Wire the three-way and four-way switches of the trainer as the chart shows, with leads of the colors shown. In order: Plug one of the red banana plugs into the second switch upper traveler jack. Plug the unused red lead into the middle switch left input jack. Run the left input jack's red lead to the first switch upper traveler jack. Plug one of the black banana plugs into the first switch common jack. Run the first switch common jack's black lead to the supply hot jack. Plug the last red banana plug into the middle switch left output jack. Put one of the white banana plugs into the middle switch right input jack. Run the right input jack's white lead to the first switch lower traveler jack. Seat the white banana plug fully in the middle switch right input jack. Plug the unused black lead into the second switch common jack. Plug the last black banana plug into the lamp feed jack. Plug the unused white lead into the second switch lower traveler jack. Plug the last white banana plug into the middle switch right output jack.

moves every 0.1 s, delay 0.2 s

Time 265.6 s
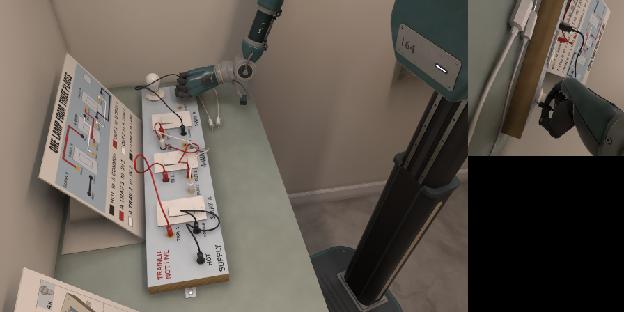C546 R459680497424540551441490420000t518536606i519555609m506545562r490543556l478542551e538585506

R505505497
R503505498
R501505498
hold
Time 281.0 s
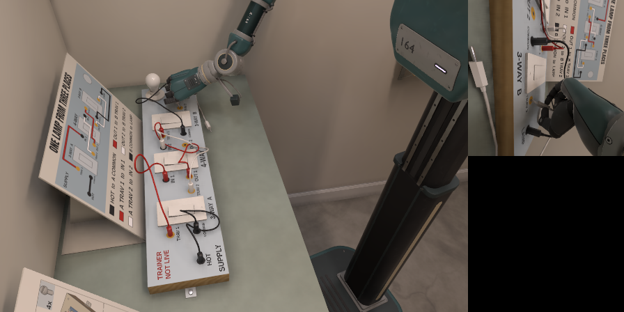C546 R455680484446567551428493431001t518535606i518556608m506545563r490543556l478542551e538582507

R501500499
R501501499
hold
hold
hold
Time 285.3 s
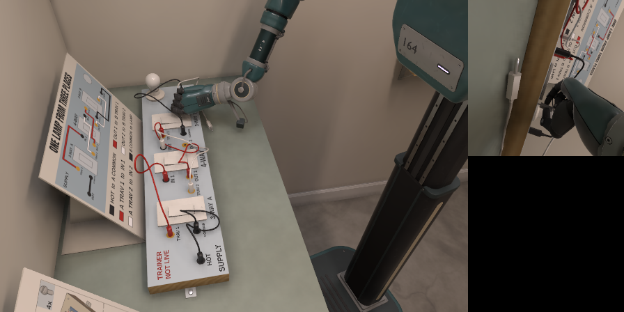C546 R459683481434539564428490431000t514536606i519556608m506545562r490543556l478542551e542597502

R504508500
Rt506519488i504480485
R503507501
R500505502
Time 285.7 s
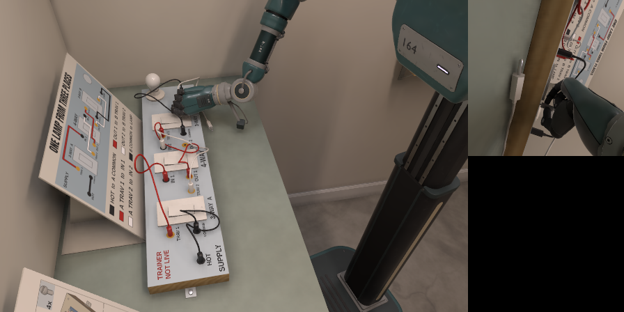C546 R459684482434539564428490431000t514537605i519556609m506545562r490543556l478542551e542597502

R499505503
R499507504
R500509504500500499500
R502510504
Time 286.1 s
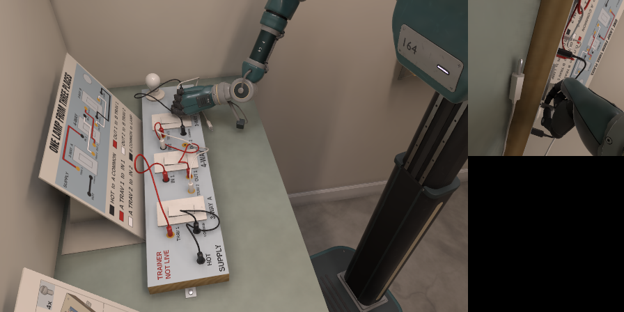C546 R459684482434540564428490431000t514537605i519556608m506545562r490543556l478542551e542597502

R504511503e498503497
R507510502
R508508500
hold
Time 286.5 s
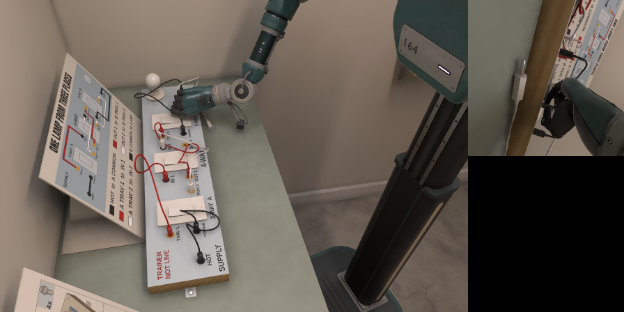C546 R459685482434540563428490431000t514537605i519557608m506545562r490543556l478542551e541597502

R507509499
hold
hold
R503502499t506517490i504481487
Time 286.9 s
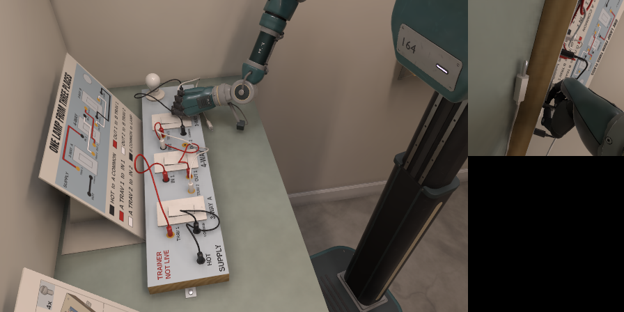C546 R459685482434539564428490431000t514537605i519557609m506545562r490543556l478542551e541598501

R500497497t506514492i504483489
R499496497t505513493i503485490
R500496498t505512494i503487492
Rt504510495i503489493
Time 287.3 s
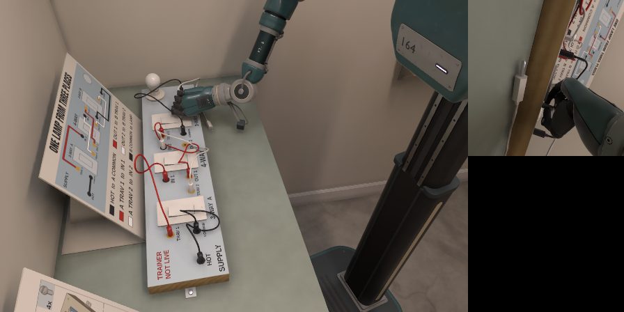C546 R459684481434541564428491431000t515536606i518556609m506545562r490543556l478542551e541597502

Rt503511494
Rt501508496i500491495
Rt498503498i495497497
Rt497500499i495500499
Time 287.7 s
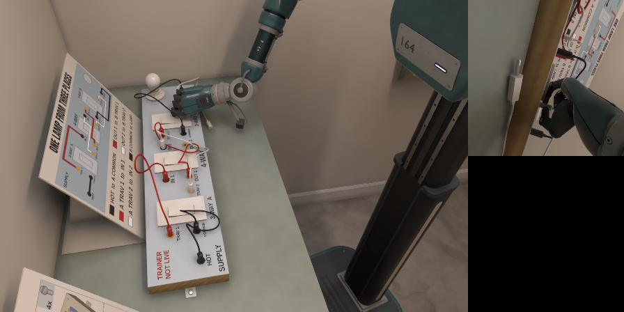C546 R458683481434540564428490432000t519535607i525556609m506545562r490543556l478542551e541596502

Rt499499500i499502500
Rt500499500i499503500
Rt500498500i499503500
Rt500494500i499507500m500499502r500499501l500499501
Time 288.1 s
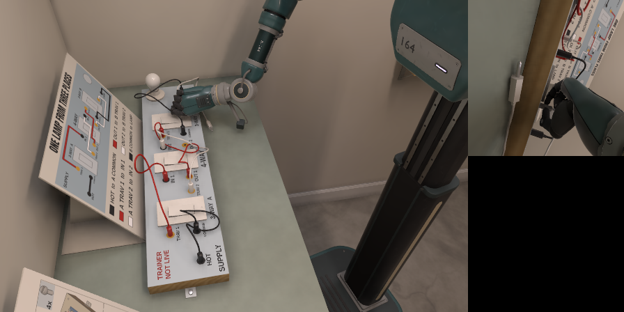C546 R459684481434541564428491431002t515534606i519557609m506545562r490543556l478542551e541596502

Rt501491500i499508499m500499506r500498504l501497503
Rt501493500m500498507r500499504l500499504
Rt502499500m500499507r500499507l500499503
Rm500500506l500500505
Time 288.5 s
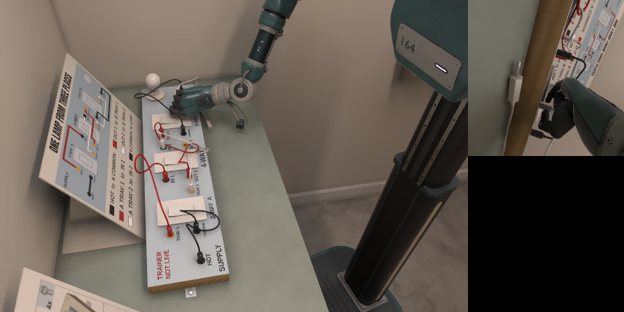C546 R459684481434541564428491431013t516527606i518565608m506544566r490541558l479539553e541596502

R504497497r500499505
R507494493r500500502l501500504
R512492489499500499500m500500501r500500502
R515491486497500497500r500500501
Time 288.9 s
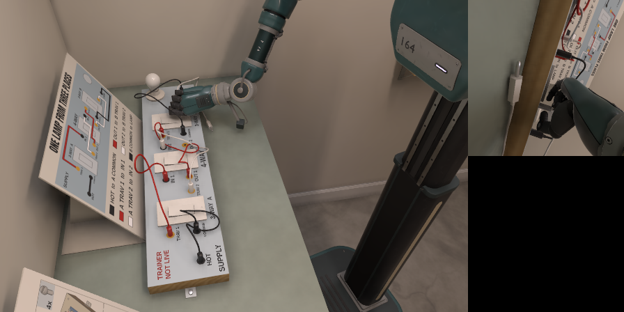C546 R460683480434541564428491431013t517527606i517567608m506543573r490540565l478539558e541596502

R517488484495500495500
R517485484493500493500
R514481487492500491500
R511481490492500492500
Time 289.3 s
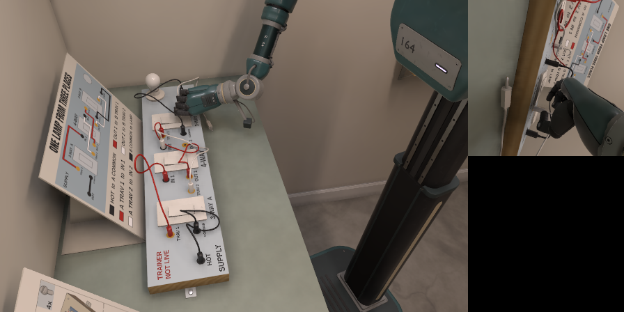C546 R466679474437547561428491432013t517527606i517567608m506543574r490540566l479539559e541589505

R506487494495500495500
hold
hold
hold
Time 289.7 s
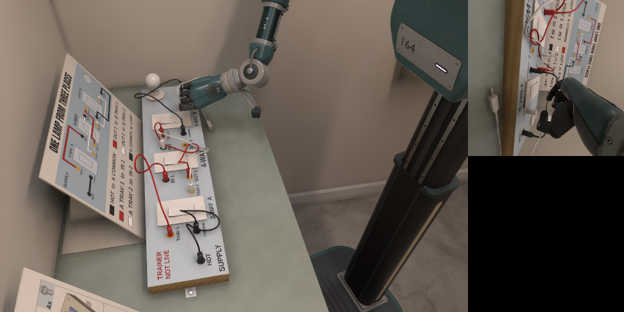C546 R469673471441559556427492432013t517527606i517567608m506543574r490540566l479539559e539581508

hold
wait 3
R501499498e508505502
Re515508504
R502500498e519511504
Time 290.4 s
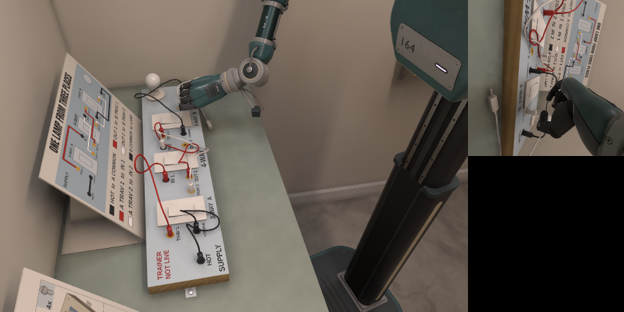C546 R469673471441558556427492432013t517527606i517567608m506543574r490540566l479539559e540582508

Re521513503
R501500498500499500500e524515502
R501500498e527517501
R501499497e530521499
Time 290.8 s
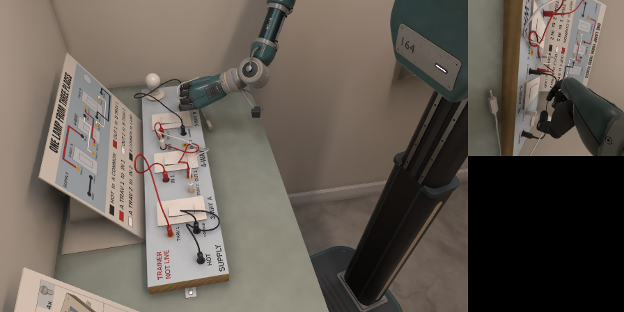C546 R469673471442559556427492432013t517527606i517567608m506543574r490540566l479539559e549588509

R500499497500500501500e533525496
Re535527493
R500499498e536528490
R500499498499499501500e535528486
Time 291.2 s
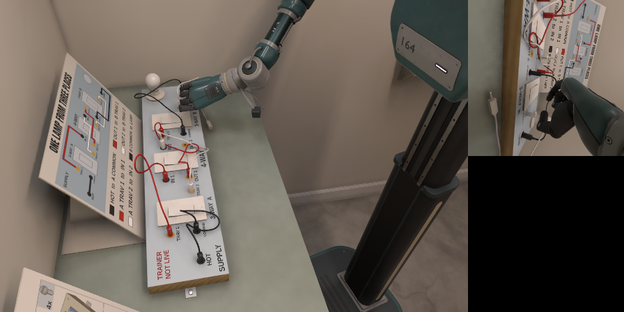C546 R469673470442559556427493432013t517527606i517567608m506543574r490540566l479539559e562598508

R500499498e533528483
R500499498500500501500e531528480
Re527527478
R499498498e524525476
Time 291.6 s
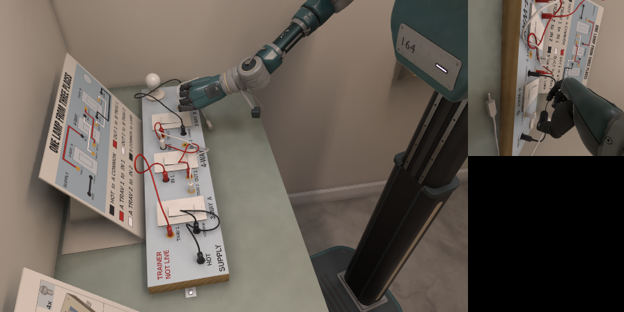C546 R469673471441559556427492432013t517527606i517567608m506543574r490540566l479539559e576609501

Re521523476
R499499498500500501500e518521477
Re511514484
R500499499
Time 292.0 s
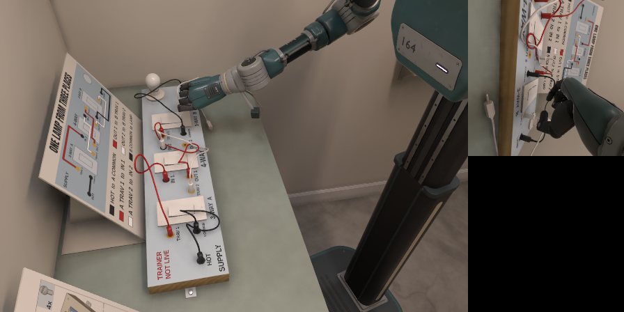C546 R469673471442559556427492432013t517527606i517567608m506543574r490540566l479539559e585619491

hold
hold
hold
R505495498500501500500t499496500i499503500
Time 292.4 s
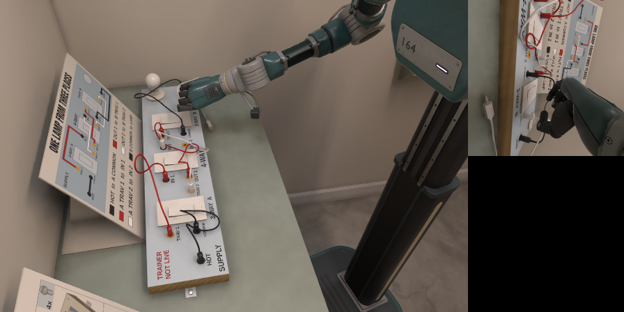C546 R469673471441559556427492432013t517527606i517567608m506543574r490540566l479539559e586620489

R511489497499504499500t499491501i499509500
R521482495495509496500t498486504i498514504
R528478495491514493500t497485511i498516512
R527485499485520488500t499485515i499517517
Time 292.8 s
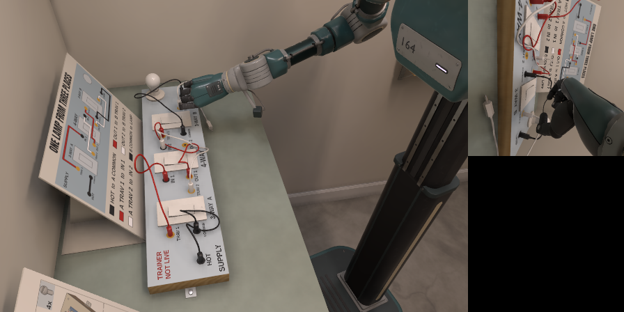C546 R474669470446562558423492437025t516519608i516575609m506543574r490540566l479539559e589619490

R523497504479524484500t501484513i500513512
R517506507476523482500t502482507i501511505
R514509508474519482500t502485501i501513499
R512509508474514484500t499492499i500510498
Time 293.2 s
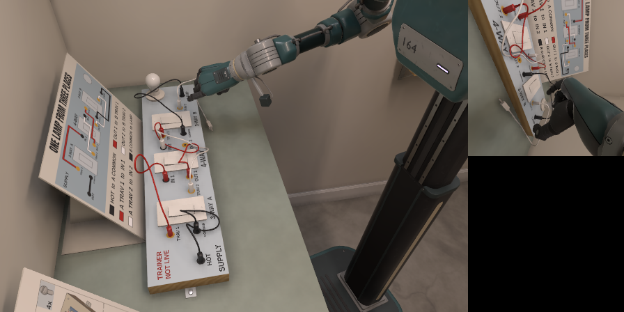C546 R485668471478584549406496466057t516498624i515596625m506543574r490540566l479539559e590617492

R512508508474511487500t499495499
R512508507475507490500
R512508506476505492500t499498500e504481513
R510509505477503495500e504482512
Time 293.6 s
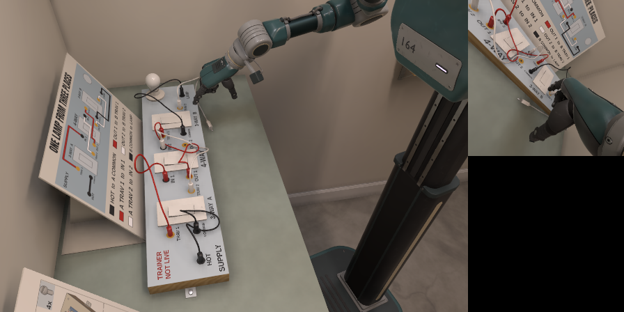C546 R491672473502599515402505481071t516488623i515605624m506543574r490540566l479539559e589610498

R508510504479502497500e502483512
R507513504482501498500e498486510
R505516503485500499500
R503517501491500500500
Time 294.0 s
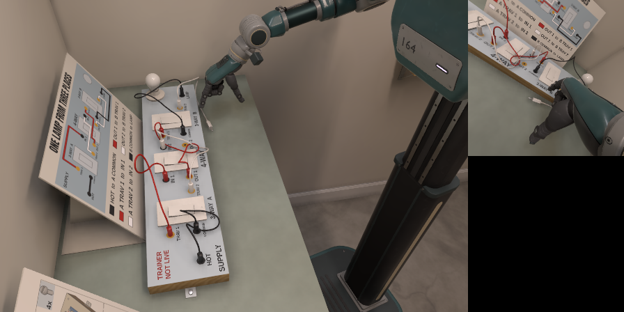C546 R495676474507599485402505483072t515488623i515606623m506543574r490540566l479539559e591603503

R501516500496501500500
R501510498
hold
hold
